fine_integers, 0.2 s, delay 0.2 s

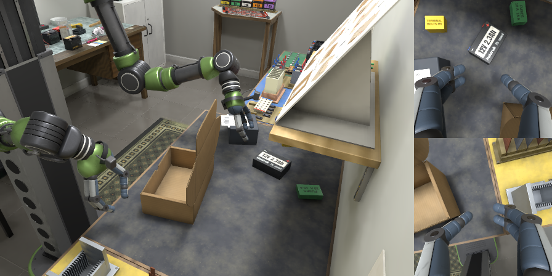R 410 -222 132, 40 -7 -91, -17 -99 0, 36, tips 0 -27 145, 12 26 147, -12 26 146. L 620 221 132, 42 7 -91, 17 -99 0, 63, tips 0 41 145, 12 -39 147, -12 -39 147. Base. Camera 814 -631 691, -30 77 -57, 92 39 3
41017,-22167,13180,30283,-2577,6448,3585,0,-2707,14541,1151,2589,14654,-1152,2586,14624,62015,22072,13240,-30246,-2579,-6708,6265,0,4071,14511,1152,-3900,14666,-1151,-3907,14660,0,0,0

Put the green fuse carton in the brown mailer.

40821,-22169,13225,30291,-2579,6486,3551,0,-2723,14569,1152,2561,14661,-1151,2543,14630,61806,22080,13305,-30233,-2581,-6740,6321,0,4099,14512,1151,-3937,14669,-1152,-3981,14650,4559,3065,-449
